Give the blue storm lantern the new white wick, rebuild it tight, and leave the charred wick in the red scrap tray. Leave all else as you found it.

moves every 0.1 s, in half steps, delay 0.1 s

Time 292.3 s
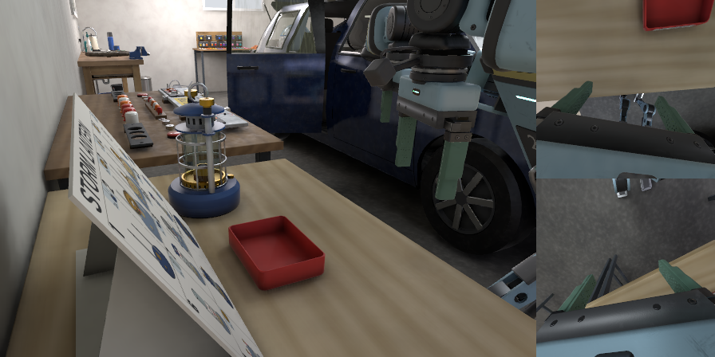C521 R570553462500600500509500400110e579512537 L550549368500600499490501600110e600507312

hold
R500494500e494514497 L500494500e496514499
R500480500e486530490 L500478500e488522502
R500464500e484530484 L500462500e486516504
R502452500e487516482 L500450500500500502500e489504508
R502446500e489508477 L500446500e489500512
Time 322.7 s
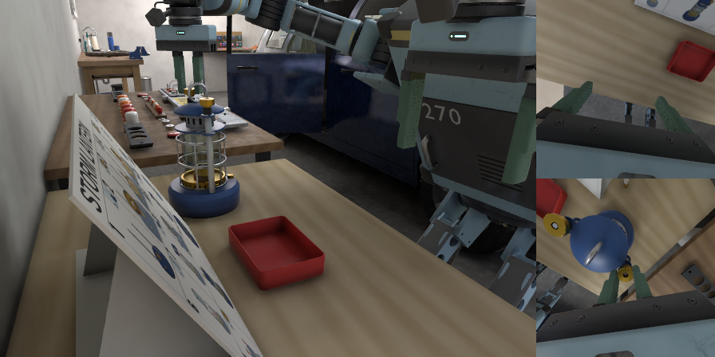C521 R458532450500600500401500512025e497488515 L545533340500600500452501588110e610501307

R502500500500390498500e498504498
R502500500500390498500
R502500498502390498500
R502500498502390498500
R502500498502390498500
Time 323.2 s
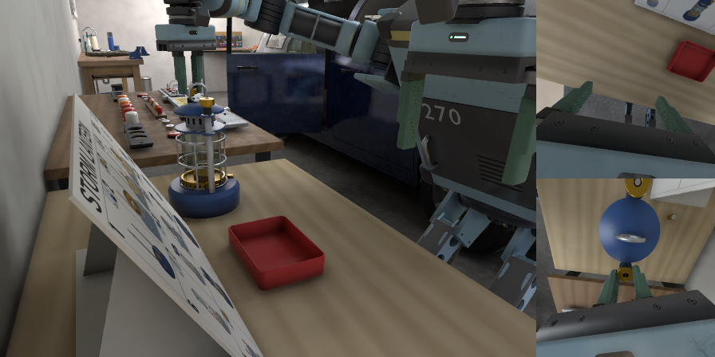C521 R458532450500600500437500422025e496491515 L545533340501600500452501588110e610501307

R502500500502390498500e497502494
R502498500502388498500
R502496500502386498500
R502494500502400498500
R502494498502444498500
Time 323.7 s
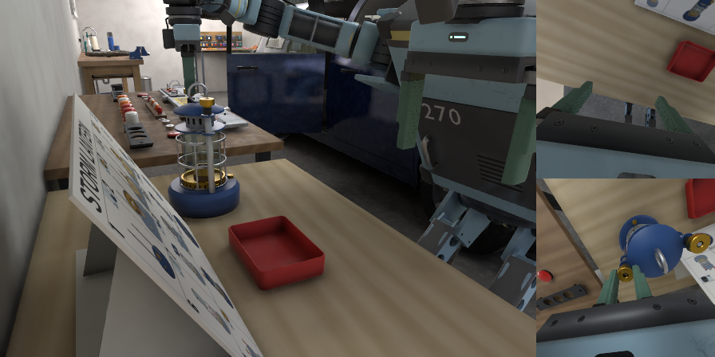C521 R458532450501600500534500406025e495493515 L545533340501600500452501588110e610501307

R500498498500482500500
hold
hold
R500496500
R500494500
hold
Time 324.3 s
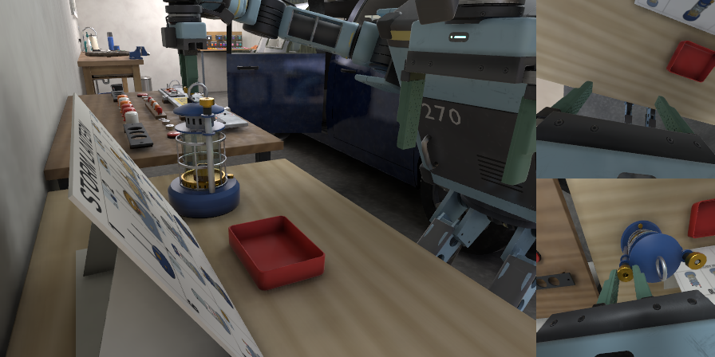C521 R458531450501600501548500412025e495493514 L545533340501600500452501588110e610501307

hold
hold
R500482500
R502466502500502500500
R511462507500512500500
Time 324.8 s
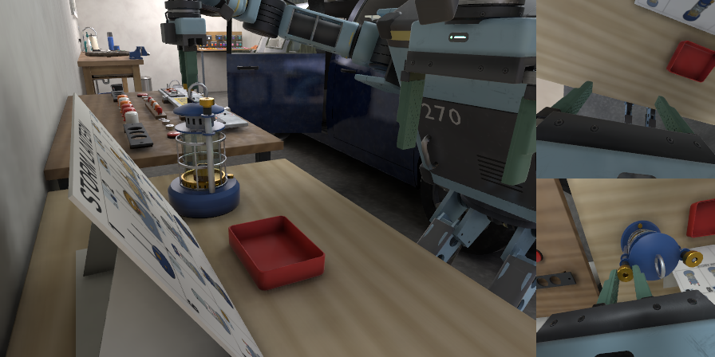C521 R458528450501600501548500412025e495493514 L545533340501600500452501588110e610501307

R521470517500522500500e511482521
R537484533500528500500e514490542
R551494545500532500500e519500562
R556502553500536500500e522506568
R556508551500538498500e521510562
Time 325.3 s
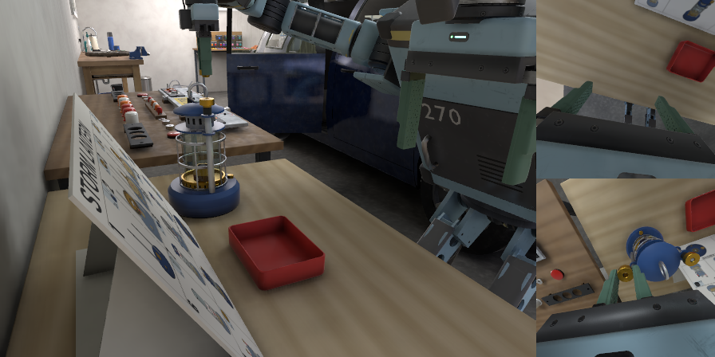C521 R467523458500600500527500404025e498490522 L545533340500600500452501588110e610501307

R549518544500538498500e520516556
R539528535500538498500e519516548
R530546526502538498500e516518540
R521556517502538500500
R509570509500538500500
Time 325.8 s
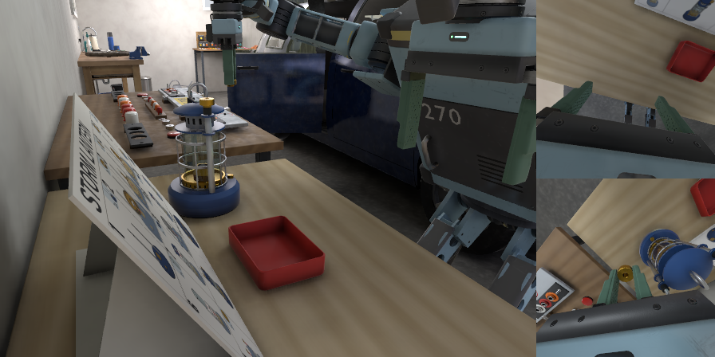C521 R478531468501600501491501400025e503493536 L545533340500600500452501588110e610501307

R503578504500536500500
R500582502500536500500
R500582500500538500500
R500584500500538500500
R500584500500536500500e498522502
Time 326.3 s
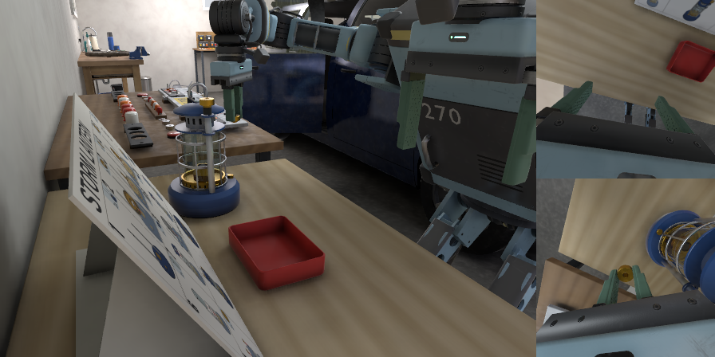C521 R479552469502600501457501410025e504501540 L545533339500600500452501588110e610501307

R500584500500536502500e498520502
R500582500500538502500e496522503
R500582502500538500500e495522497
R500580500500536500500
R500578500500526500500
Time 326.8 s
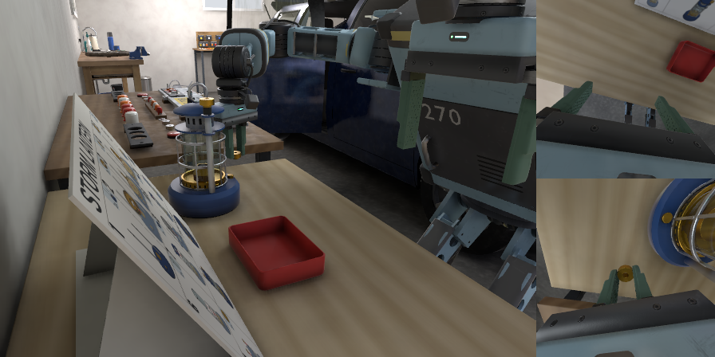C521 R479575469502600501429502430025e503507540 L545533340500600500452501588110e610501307

R500570500500516500500
R500550500498508502500
R500530500
R500514500500500500500
hold
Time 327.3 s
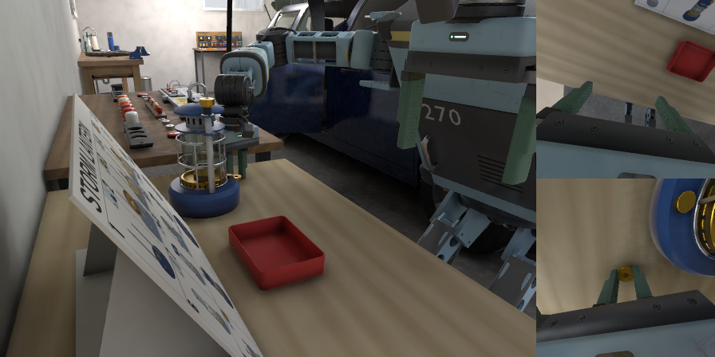C521 R479588469501600500422500438025e502513539 L545533340500600500452501588110e610501307

hold
R500506502500500500517
R500502502
hold
R500494500
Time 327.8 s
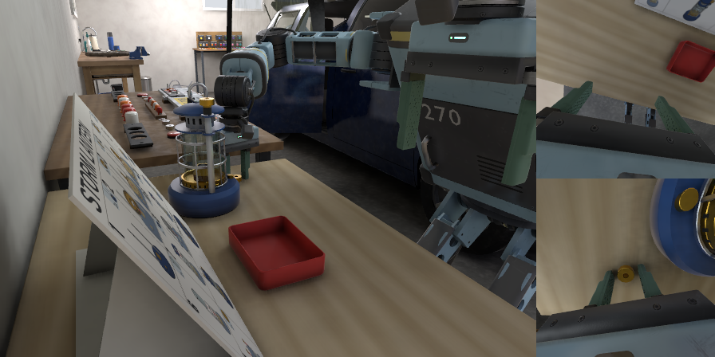C521 R478588469501600500421501438042e502513539 L545533339501600500452501588110e610502307

R500478500
R500458500500502500500
R500432498500514500500
R500412498500528500500
R500400500500534500500e505464507
